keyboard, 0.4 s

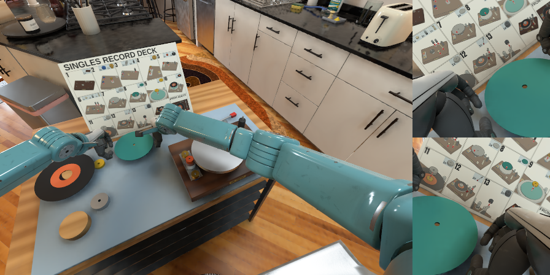R -194 532 453, -25 97 -9, -32 0 95, 10, tips 18 29 107, 18 65 108, 6 44 74. L -343 530 403, 23 97 8, 31 0 -95, 10, tips 18 -29 106, 18 -65 107, 6 -43 74. Base. Head -18 49. Camera 561, 0 75 66, 100 0 0

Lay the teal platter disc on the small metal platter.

R> f16 x1 L> d1 f17 w1
